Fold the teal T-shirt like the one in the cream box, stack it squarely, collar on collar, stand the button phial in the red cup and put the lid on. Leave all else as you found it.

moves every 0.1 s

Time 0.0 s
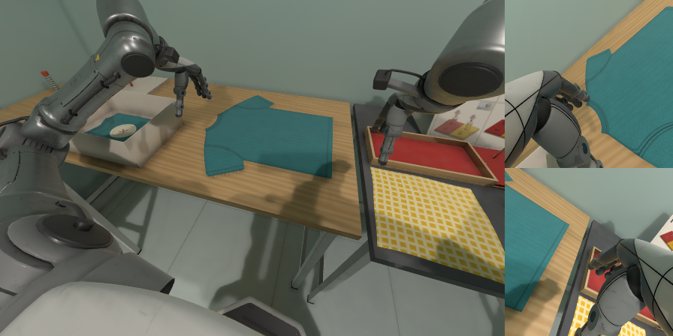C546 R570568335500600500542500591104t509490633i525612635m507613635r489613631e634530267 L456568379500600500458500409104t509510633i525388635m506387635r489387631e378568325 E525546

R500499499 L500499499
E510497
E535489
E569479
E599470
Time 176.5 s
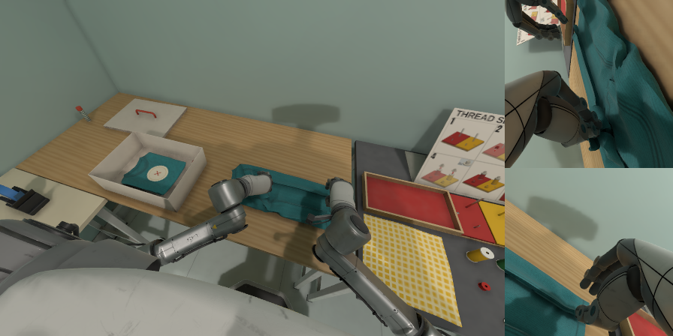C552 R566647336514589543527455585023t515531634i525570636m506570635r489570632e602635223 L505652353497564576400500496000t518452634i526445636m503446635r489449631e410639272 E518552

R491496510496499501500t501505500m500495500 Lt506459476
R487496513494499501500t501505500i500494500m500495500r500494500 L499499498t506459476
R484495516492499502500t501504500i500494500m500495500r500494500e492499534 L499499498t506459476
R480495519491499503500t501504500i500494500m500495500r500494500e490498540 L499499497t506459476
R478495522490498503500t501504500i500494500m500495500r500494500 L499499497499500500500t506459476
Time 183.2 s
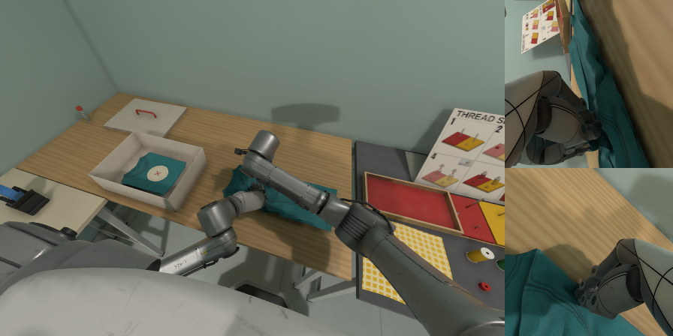C552 R507659369496598480521520596000t518547634i526553635m506552634r489551631e566614291 L499653341497559581400500496000t518454635i525446636m507444637r489449631e405639255 E518552

Rt502519492
Rt502519492 Lt501492497
Rt502519492 L500499498t501494498i499504499m500504498r500498500
Rt502519492 L499498495t499504499i501494501m500495498r500491501
Rt502519492 L498497493t497516500i501483501m500486500r500480501
Rt502519492 L498497493t497521500i501480500m500483499r500477501
Rt502519492 L498497493t497518499i500483499m500485499r500486499
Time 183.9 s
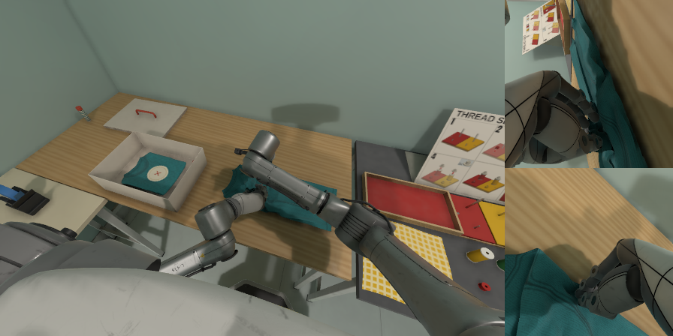C552 R507659369496598480521520596000t518547634i526553635m506552634r489551631e566614291 L498653339497559581400500496026t515470635i526429636m507429636r489428632e404639254 E518552

Rt502519492 L498496492t499509499i498491499m500491499r500491499
Rt502519492 L497495491
Rt502519492 L496495491i499499500m500499500
Rt502519492 L496495491
Rt502519492 L496493491498500500500
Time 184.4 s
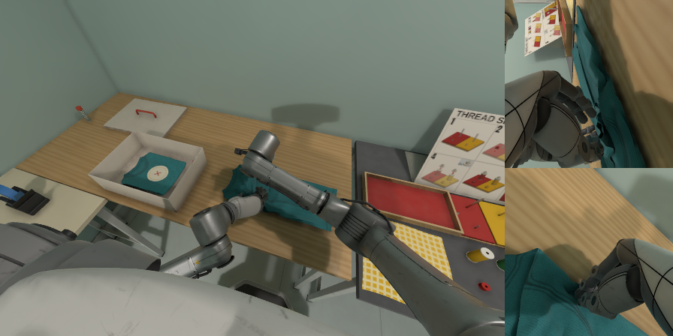C552 R507659369496598480521520596000t518547634i526553635m506552634r489551631e566614291 L496650335497559581400500497037t514476634i525423636m507423635r489422631e402638250 E518552

Rt502519492 L495489493494500500500
Rt502519492 L493485495491499500500
Rt502519492 L492483497489499500500
Rt502519492 L494482499488500499500e487491539
Rt502519492 L494483500488501499500e462465578
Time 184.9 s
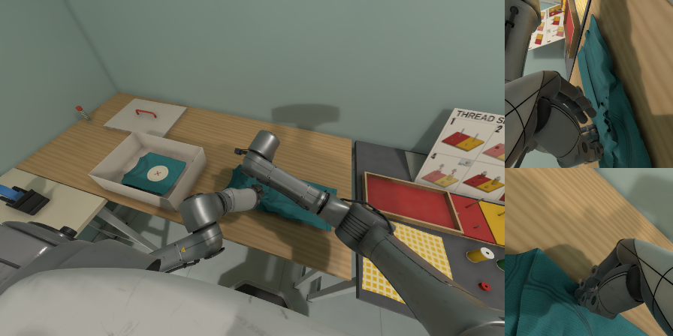C552 R507659369496598480521520596000t518547634i526553635m506552634r489551631e566614291 L493643332498573569400501496037t514476634i525423636m507423635r489422631e397635261 E518552

Rt502519492 L493489501491500500500e461460574
Rt502519492 Le481476537
R501501497t502519492
Rt502519492
Rt502519492
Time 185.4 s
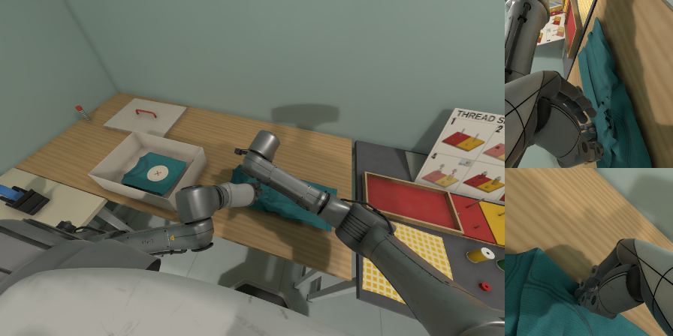C552 R507659369496598480521520596000t518547634i526553635m506552634r489551631e566614291 L491641332498576564400500496037t514476634i525423636m507423635r489422631e388625279 E518552

Rt502519492
Rt502519492 L500499500
Rt502519492 L501499500
Rt502519492
Rt502519492
Rt502519492
Rt502519492
Rt502519492
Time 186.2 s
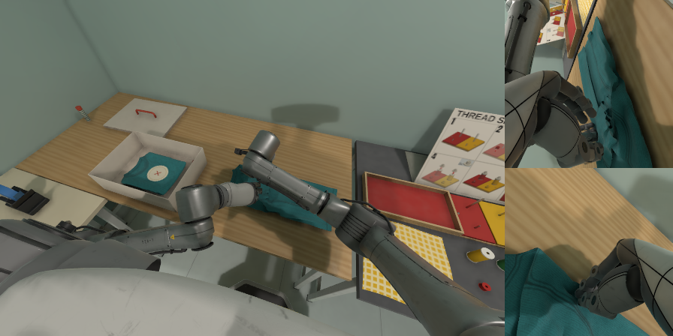C552 R507659369496598480521520596000t518547634i526553635m506552634r489551631e566614291 L491641333498576564400500496037t514476634i525423636m507423635r489422631e388625279 E518552

R501498499t502519492
R502494498500499500500t502519492
R503490498501498500500t502519492
R503488498501498500500t502519492
R503488498501498500500t502519492e506494504
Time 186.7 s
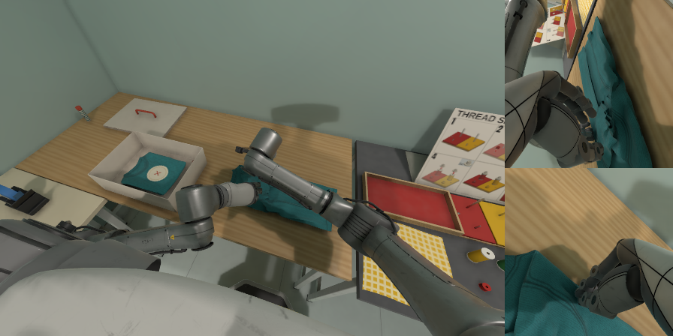C552 R508655368496598481519519596000t518547633i527554636m506552634r489551631e568614291 L491641333498576564400500496037t514476634i525423636m507423635r489422631e388625279 E518552

R503488497501498500500t502519492
R502491498500498500500t502518492
Rt502518492
Rt501511496i496493497m501499500r500504500
Rt500508497i497495497
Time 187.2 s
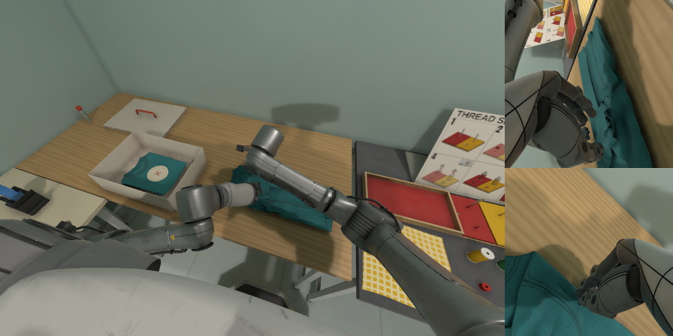C552 R509653368497598481517519597000t518547634i526555636m506553634r489553631e570612291 L491641333498577564400500496037t514476634i525423636m507423635r489422631e388625279 E518552

Rt501504498i498497498m501500500
Rt500500499i500498499m500501500
R501498498t500499499i500499499m500502500r500501500 L501499499e497495510
R504497497501498500500t499492501i501506501m500508502r500508501 L500497501499501500500e488478530
R507495496501496500500t497483501i501516501m500517502r500513500 L499496502497501500500e480460548
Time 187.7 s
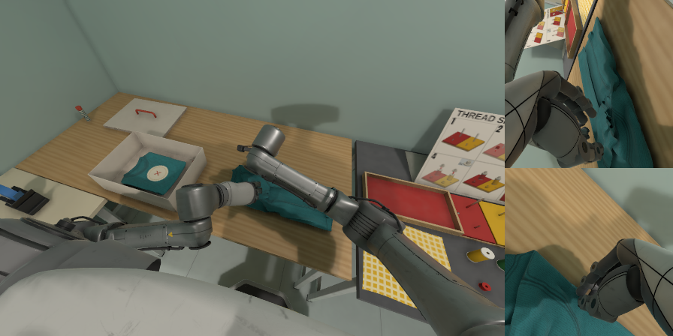C552 R510652367497598482515518597000t517542634i526559636m507558635r489560632e571613291 L491641333498577564400500497037t514476634i525423636m507423635r489422631e385621284 E518552

R510494494501495500500t496478500i499521500m500518500r500517500 L498496503496502500500e480447557
R511493493501494500500t497484500i500516499m500515499r500511499 L496496504496501500500e483442556
R512492492501493500500i499509500m500509500r500511500 L496495505495501500500e489445547
R513491491501493500500i499503500 L497494506494502500500e493452536
R516491489501492500500t500500501i499500500 L499494507494502500500e496464525
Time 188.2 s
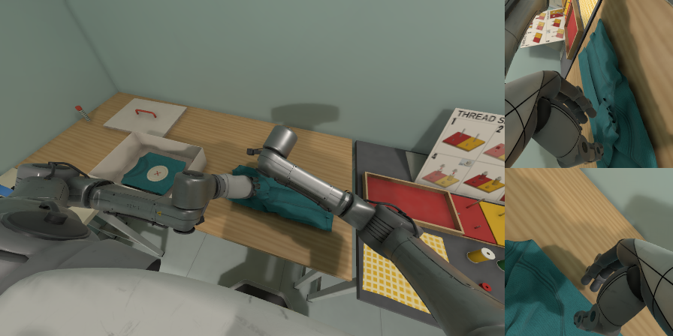C552 R516648364499599484503516599039t514523634i525578636m507577636r489578631e579613289 L489639336500582558400500499037t514476634i525423636m507423635r489422631e378595309 E518552

R517490488502491501500t500501500 L501494509493502500500e498474517
R518490488502490501500 L503494510493502500500e500479514
R518491487501490500500 L504495510493502500500
R519491485501489500500 L505496511492502500500
R521492484502488500500 L507497514491503500500
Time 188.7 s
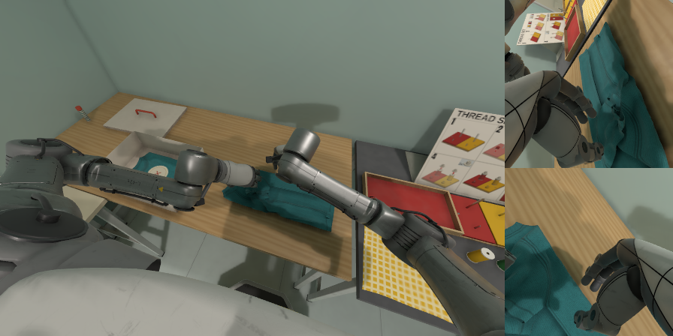C552 R525644357502599487484513598037t514524634i525578636m507577636r489578631e593612283 L491637341501589546400500503037t514476634i525423636m507423635r489422631e379584317 E518552

R522494483502488500500 L513497517491504501500
R523496482502487501500 L518498519490505501500
R524498480502486501500 L525498521489505501500
R525499478501484502500 L530498523489505501500
R526499475501483502500 L533498522489505501500
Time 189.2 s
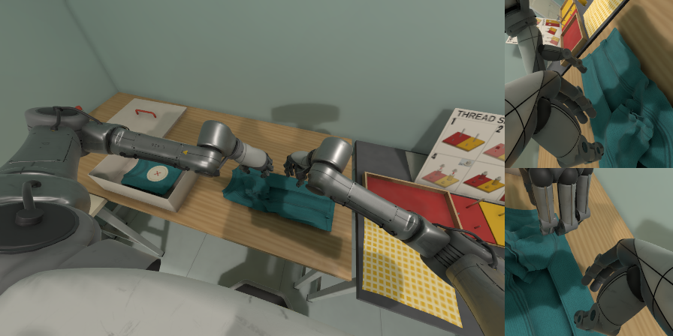C552 R536643348503600492461509592037t514524634i525578636m507577636r489578631e610611273 L501637351503595530401499511037t514476634i525423636m507423635r489422631e389573331 E518552

R526499472501483502500 L535497519490505501500
R526500468501483502500 L535497514491504501500
R526500467501483502500 L537498509492504501500
R525500468502482502500 L540500504494504501500
R523501469501483502500 L544501500495503500500
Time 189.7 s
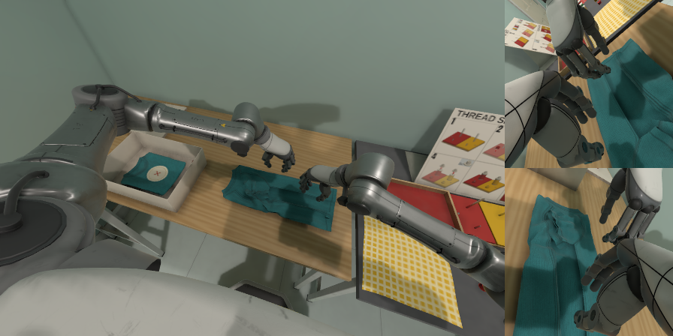C552 R551643331502600497431503573037t514524634i525578636m507577636r489578631e628604256 L523637358502599513402500520037t514476634i525423636m507423635r489422631e410568344 E518552

R521501471501483502500 L546503496496503500500
R517501474501483502500 L548504494496503501500e550504512
R514501478501484502500 L547504493497503501500e551502510
R512501482501485501500e516477490 L545505492497503500500e548505506
R508501486500488501500 L540505491497503500500e543508502
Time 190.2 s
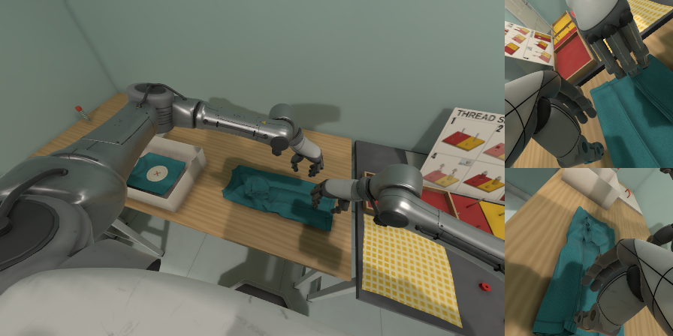C552 R558644320500600501414500552037t514524634i525578636m507577636r489578631e639593244 L545640355501600506403500525037t514476634i525423636m507423635r489422631e436570350 E518552

R506502488500491500500 L535504491497503500500e539507500
R505503490499493500500 L531505491
R504503491499494500500 L528505491499501500500
R503503492500495500500 L525505491
R502504493500495500500 L522505492500501500500
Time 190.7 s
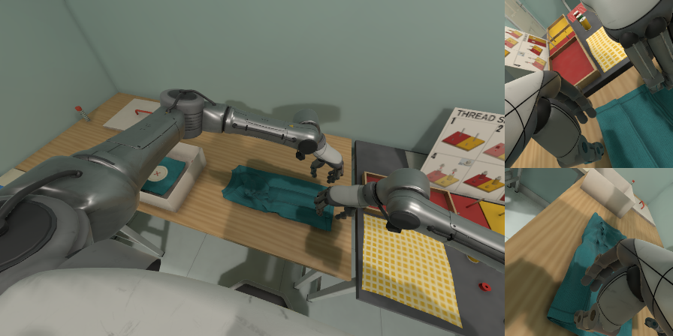C552 R561646315500600501408500539037t514524634i525578636m507577636r489578631e642588242 L563644350500600501404500529037t514476634i525423636m507423635r489422631e453573349 E518552

R501504494499495500500 L519506493500501499500
R501503495499496500500 L517506493499501499500
R500503496500496500500 L515505494
R499503497500497500500 L513504494500501500500
R499502497500497500500 L510503494
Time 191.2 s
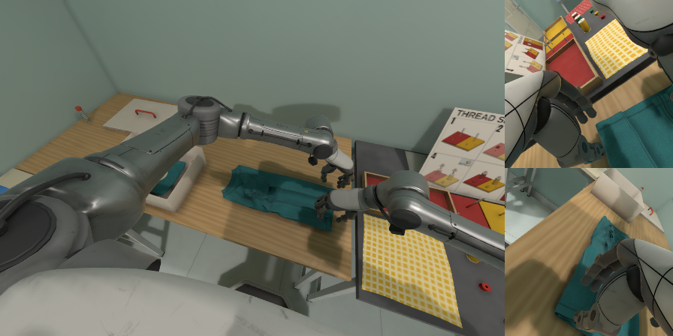C552 R562648313499600500405500532037t514524634i525578636m507577636r489578631e643587241 L572647347500600500405500530037t514476634i525423636m507423635r489422631e463576347 E518552

R499501498 L507502496
hold
hold
L498499499
hold
hold
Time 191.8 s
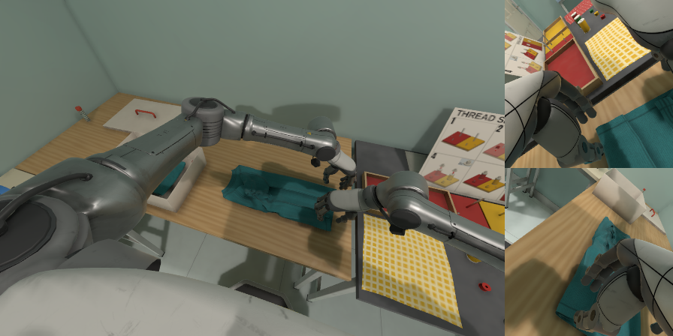C552 R562648313499600500405499531037t514524634i525578636m507577636r489578631e643587241 L574648346500600500405500531037t514476634i525423636m507423635r489422631e466577346 E518552

hold
R498499500 L498499499
L497499499
hold
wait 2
R497502499 L498501498
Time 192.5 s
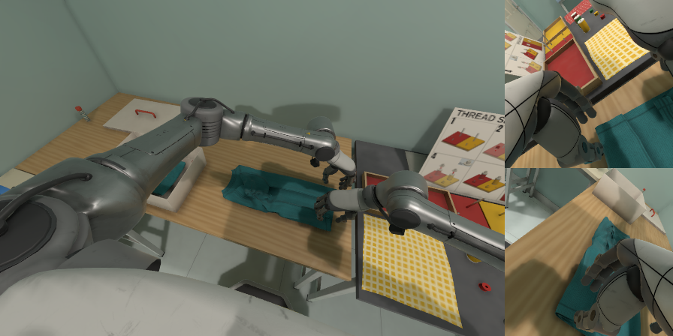C552 R562648313499600500405499531037t514524634i525578636m507577636r489578631e643587242 L573648346500600500405500530037t514476634i525423636m507423635r489422631e465577346 E518552

R495504500500500499500 L497503498
R494506500500501499500 L496506498500501501500
R493507500 L496508498
R493510500500501499500 L496510497
R494511501500502499500 L496511497
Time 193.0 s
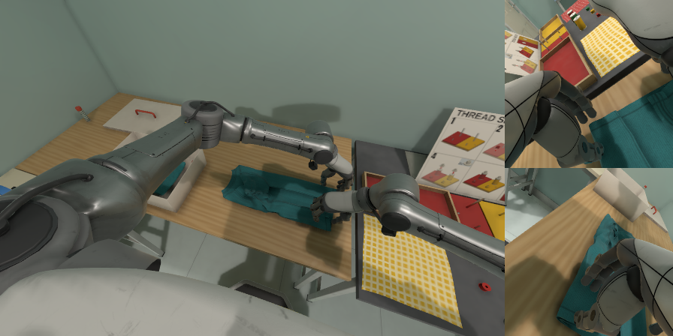C552 R559652313501600500405501532037t514524634i525578636m507577636r489578631e640591243 L572652346499600500405499531037t514476634i525423636m507423635r489422631e465579346 E518552

R495511501 L497512498500501500500
R497511500500501499500 L498512499500501501500e505504497
R498511499 L498511499e505504497
R498510499 L499509499e504504497
R498508499 L498508499
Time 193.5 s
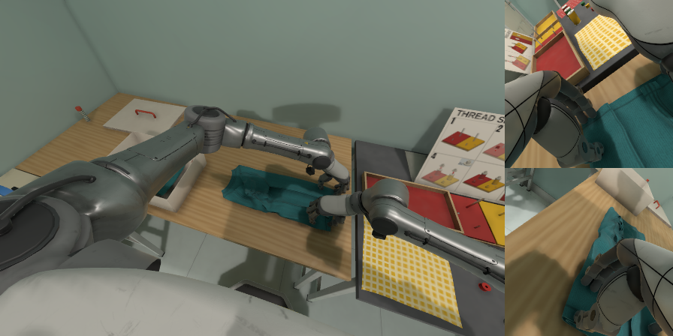C552 R558658314502600499406502534037t514524634i525578636m507577636r489578631e638595243 L571658345498600500405498532037t514476634i525423636m507423635r489422631e466582344 E518552

R499505500 L498505499
R499503499m500501500 L499503500
L499503500
hold
Ri500501500m500502500 L498502500i500499500
Rt500502500i500498500m500499500r500499500 Lt500499501i500502500m500501501r500502500
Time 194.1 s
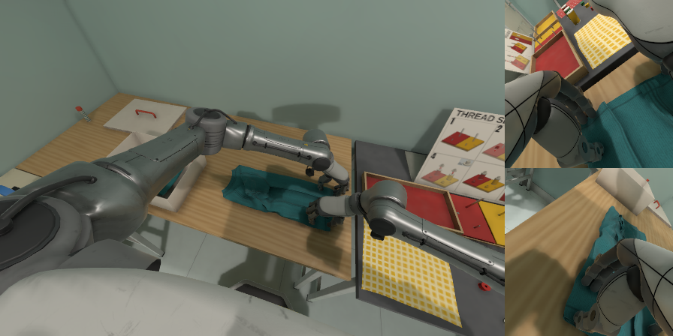C552 R558659314501600500406501534037t514523634i525577635m507577635r489578631e638596243 L572659346499600500405499532036t514476634i525424635m507424635r489422631e467583344 E518552

Rt501505500i500495500m500496500r500495500 Lt501495500i500505500m500504500r500505500
Lr500505500
Ri500495500m500496501r500495500 Lt501494500i500505500m500505500r500505500
Rt501504500i500495500m500496501r500495500 Li500505500m500504500r500505500
Rt501504500i500495500m500496500r500495500 Lt501496500i500505500m500504501r500505500
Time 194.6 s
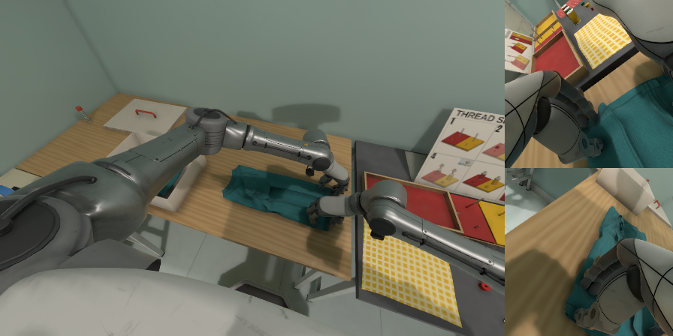C552 R558659314502600500406502534029t515527634i525572635m507572635r489572631e638596243 L572659346499600500405499532026t515471634i525429635m507429635r489429631e467583344 E518552

Rt501505500i500495500m500495500r500495500 Lt501495500i500505500m500504501r500505500
Rt501505500i500495500m500495500r500495500 Lt501495500i500505500m500504501r500505500
Rt501505500i500494500m500496500r500495500 Lt501495500i500505500m500505500r500505500
Rt501506500i500494500m500495500r500495500 Lt501494500i500506500m500505500r500506500
Rt501506500i500494500m500495500r500495500 Lt501494500i500506500m500505500r500506500
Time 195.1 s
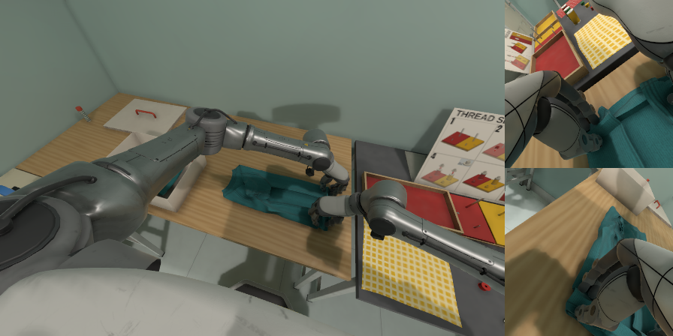C552 R558659314502600500406502534018t515531635i525564636m507565635r489564631e638596243 L572659346499600500405499532014t516466635i525436636m507436635r489437632e467583344 E518552

Rt501507500i500494500r500495500 Lt501494500i500506500m500505500r500506500
Rt501507499i500494499m500495500r500495500 Lt501493499i500507499m500505500r500506500
Rt501503499i500493499m500495500r500495500 Lt501492499i500507499m500505500r500506500
Ri500494499m500495500r500495500 Lt501492499i499507499m500505500r500506500
Ri499494500m500495500r500495500 Lt501497499i499506499m500506499
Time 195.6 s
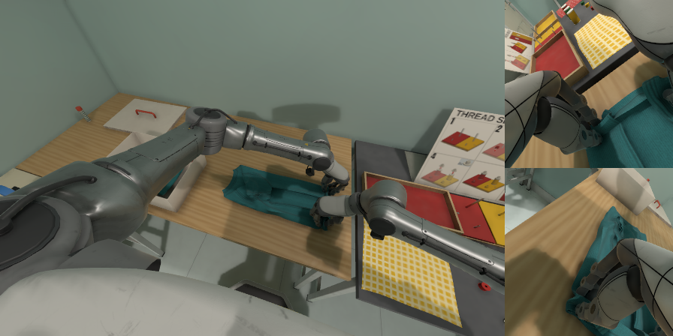C552 R558659314502600500406502534007t516533635i526556636m507558635r489556632e638596243 L572659346499600500405499532004t516462636i526443637m507442636r489447632e467583344 E518552

Ri499495499m500495500r500495500 Li499502499m500507499
R500503499m500495500 Lt502488497i499506498m499503498
Rt501504500i500499500m500499500 Lt503475492i497512495m499505497
Rt502516496i498493497m499497498 Lt504465486i496518492m499508495
Rt503527491i496487494m499493496 Lt505463484i495520491m499510495
Rt504535486i495482492m499490495 Lt505464484
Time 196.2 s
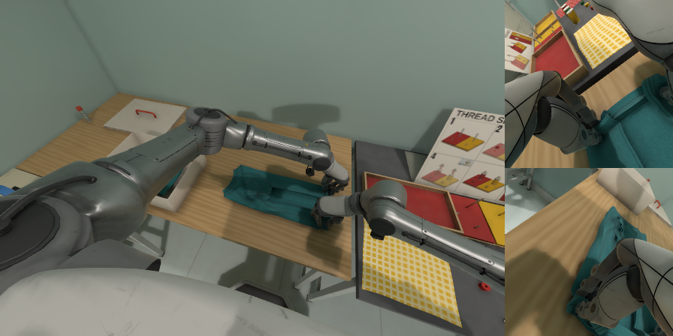C552 R558659314502600500406502534003t516534635i525553635m506555635r489552632e638596243 L572659346498600500405498532001t517461635i524444636m507443636r489449632e467583344 E518552

Rt504533486 Lt505464484
Rt504533486 Lt505464484
Rt504534486m500490495 Lt505464484
Rt504534486i495483492m500489495 Lt505464484
Rt504534486 Lt505464484
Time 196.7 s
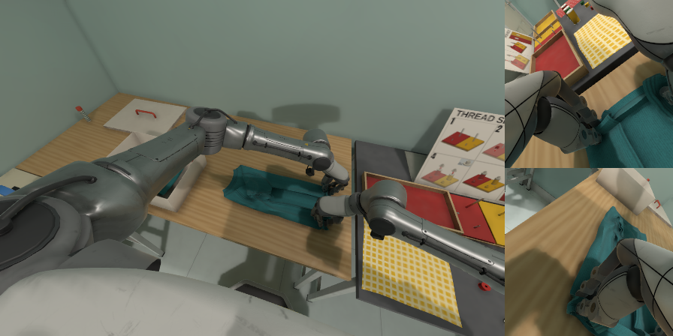C552 R558659314502600500406502534001t516536635i525551635m507554635r489552632e638596243 L572659346498600500405498532001t517461636i525444636m506443636r489449632e467582344 E518552

Rt504535486 Lt505464484
Rt504535486 Lt505464484
Rt504535486m498488495 Lt505464484
Rt504535485 Lt505464484
Rt504536485 Lt505464484
Rt505536485m498488494 Lt505464484
Rt505536485 Lt505464484
Rt505536485 Lt505464484
Rt505536485 Lt505464484
Rt505536485 Lt505464484
Rt505536485 Lt505464484
Rt505536485 Lt505464484
Rt505536485 Lt505464484
Rt505536485 Lt505464484
Rt505536485 Lt505464484
Rt505536485 Lt505464484
Rt505536485 Lt505464484
Rt505536485 Lt505464484
Rt505536485 Lt505464484
Rt505536485 Lt505464484
Rt505536485 Lt505464484
Rt505536485 Lt505464484
Rt505536485 Lt505464484
Rt505536485 Lt505464484
Rt505536485 Lt505464484
Rt505536485 Lt505464484
Rt505536485 Lt505464484
Rt505536485 Lt505464484
Rt505536485 Lt505464484
Rt505536485 Lt505464484
Rt505536485 Lt505464484
Rt505536485 Lt505464484
Rt505536485 Lt505464484
Rt505536485 Lt505464484
Rt505536485 Lt505464484
Rt505536485 Lt505464484
R500503499t505536485 L498502499t505464484
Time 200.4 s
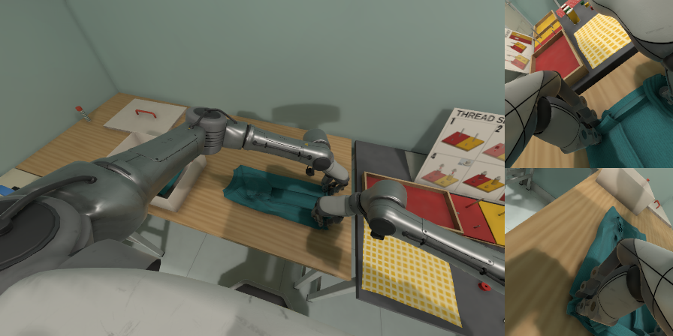C552 R558659314502600500406502534000t516536635i525551635m509554636r489552632e638596243 L572659346498600500405498532001t517461636i525444636m506443636r489449632e467582344 E518552

R499499499t505536485 L498498500t505464484
R498494499t505536485 L497492500500500499500t505464484
R497488500t505536485 L495486501t505464484
R495482501t505536485 L494482501t505464484
R492479501499500499500t505536485 L492479502500500499500t505464484
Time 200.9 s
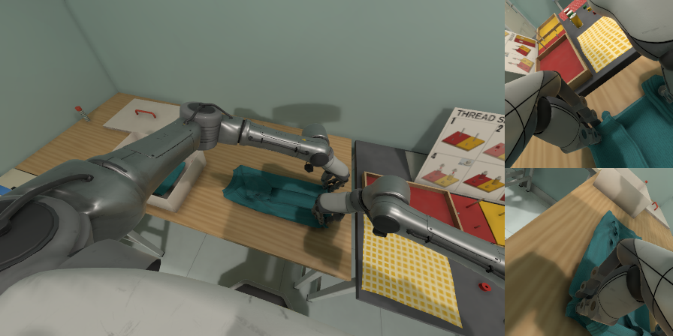C552 R557654314502600499406502534000t516536635i525551635m509554636r489552632e639594244 L570653346499600500405499532001t517460635i525444636m506443636r489449632e463580346 E518552

R490477502499500498500t505536485 L489477503499500498500t505464484
R487476504499499497500t505536485 L485475504499500497500t505464484
R483475505499499497500t505536485 L482475505499500497500t505464484
R480476506499500497500t505536485 L479476507499500497500t505464484
R478477507499500497500t505536484 L476477507498500497500t505464484e475487506
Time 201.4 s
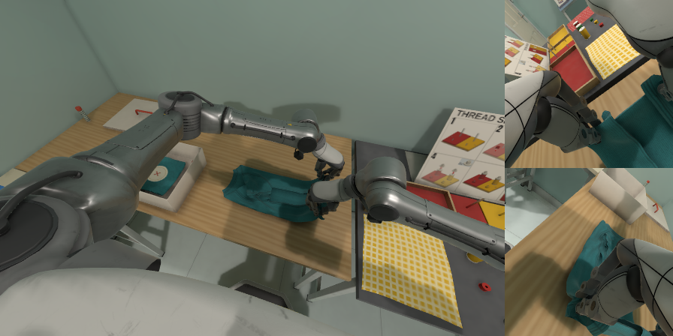C552 R549641317507600498406507533000t516536635i525551635m509554636r489552632e637591254 L562641349505600499405505532001t517460635i525444636m506443636r489449632e452574349 E518552

R476478508499499497500t505536484 L474478508498500497500t505464484
R473479508499499497500t505536484 L472479509498500497500t505464483
R472481508499500497500t505536484 L471482509498500496500t505464483
R472484508499500497500t505536485 L470485509498500496500t505464483
R472488508499499497500t505536485 L471489509499500497500t505464484
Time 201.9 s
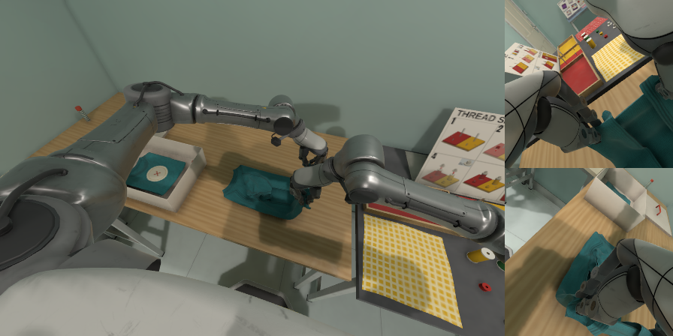C552 R537632321512599496406513533000t516536635i525551635m509554636r489552632e628589270 L549631353511599497406512532001t517460635i526443636m506443636r489449632e435569350 E518552

R473490508499499497500t505536484 L472491509499500498500t505464484
R475492508499500497500t505536484 L474492508499500498500t505464484
R477493507t505536484 L476494507499499498500t505464484e477497496
R479495506500500498500t505536484 L479496506499500498500t505464484m500512494e481498496
R482496505500500498500t505536484 L482496505499500498500t505464484e484499496
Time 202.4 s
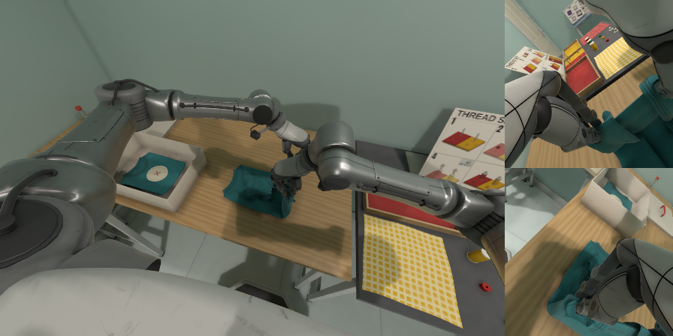C552 R524628326518598494407519532000t516536635i525551635m509554636r489552632e618588284 L535628358516599495406517531001t517460636i526443636m508442636r489449632e422568348 E518552

R486497504t505536484 L485497504t505464484i495521491m499512494e489500497
R489498502500500499500t505536484 L488499503499500499500t505464484e493501498
R494499500t505536484 Lt505464484
Rt505536484 Lt505464483i495522490
Rt505536484 Lt505464483m499513494
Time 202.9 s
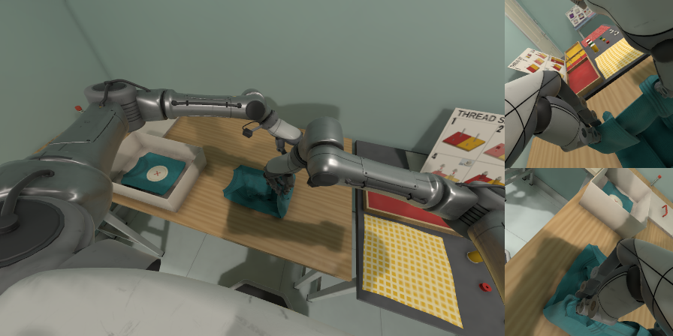C552 R520628327519598494407520532000t516536635i525551635m509554636r489552632e613588288 L531627359518598494407519531001t517460636i525443636m507442637r489449632e418567347 E518552

Rt505536484 Lt505464483
Rt505536484 L500499499t505463483
Rt505536484 Lt505463483
Rt505536484 L500499499t505463483
R501500498t505536484 L501499499t505463483
Rt505536484 Lt505463483
Rt505536484 Lt505463483
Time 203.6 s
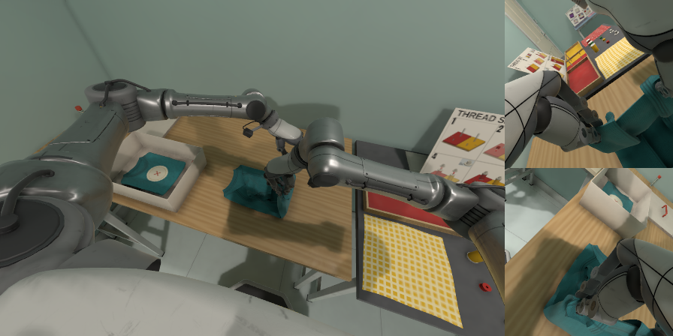C552 R520628327519598494407520532000t516536635i525551635m509554636r489552632e613588288 L531627359518598494407519531000t517460636i527445636m509442637r489449632e418567347 E518552

Rt505536484 Lt505463483
Rt505536484 Lt505463483
Rt505536484 Lt505463483
R499499500t505536484 L499499499t505463483
R495499501t505536484 L495499500t505463483
R490500502500499499500t505536484 L490500502500500499500t505463483
R486501504499499498500t505536484 L485501504499500498500t505463483
R482502505499500498500t505536484 L481502505499500498500t505463483
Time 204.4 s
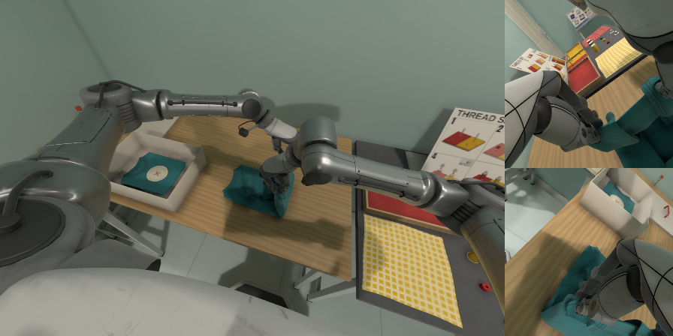C552 R517628328520598493407521531000t516536635i525551635m509554636r489552632e609588291 L528627360519598494407520531000t517460636i527445636m509442637r489449632e414568346 E518552

R479503506500500498500t505536484 L479503506499500498500t505463483
R478504506500500498500t505536484 L478505506499500498500t505463483
R477506506500500498500t505536484 L476507507499500497500t505463483
R477508507499500498500t505536484 L475509507499500497500t505463483
R476511507499499497500t505536484 L474511508499500497500t505463483e487507492
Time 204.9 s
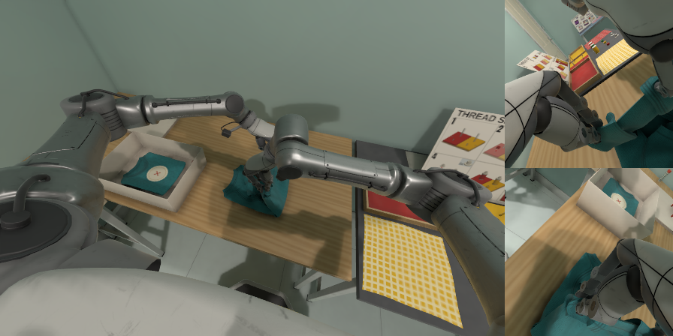C552 R505631332524597491408526530000t516536635i525551635m509554636r489552632e597588298 L515631365524597492408525530000t517460636i527445636m509441637r489449632e405571341 E518552

R476513507500499497500t505536484 L475513508499500497500t505463483
R477516507500500498500t505536484 L476516508499500497500t505463483
R479520506500500498500t505536484 L478519506499500498500t505463483
R481521505500500498500t505536484 L480520506499500498500t505463483
R483520504500500498500t505536484 L482520505499500498500t505463483
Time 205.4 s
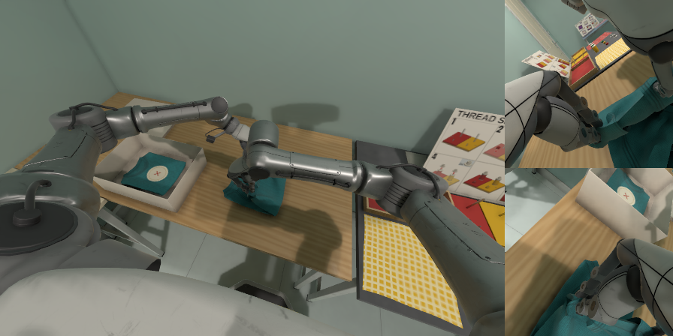C552 R493641336530595490410531529000t516536635i525551634m509554636r489552632e583591303 L503640369529595490409531529000t517460636i527444636m509441637r489449632e398577335 E518552

R486519504t505536484 L484520504500500498500t505463483
R488519503500499499500t505536484 L487519504t505463483
R491517502t505536484 L490517503500500499500t505463483m497515493
R493514501501500499500t505536484 L492515502t505463483
R494512501t505536484 L494512501t505463483
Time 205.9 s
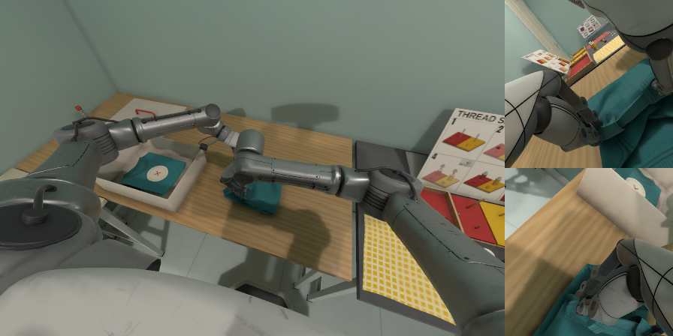C552 R487651338532594489410534528000t516536635i525551634m509554636r489552632e574594303 L496651371532594490410534529000t517460636i527444636m508442638r489449632e397584332 E518552

R496508501t505536484 L496508500500500500500t505463483
R499504499500500500500t505536484 L498504499t505463483
R500500498t505536484 Lt505463483
Rt505536484 Lt505463483
Rt505536484 Lt505463483
Rt505536484 Lt505463483
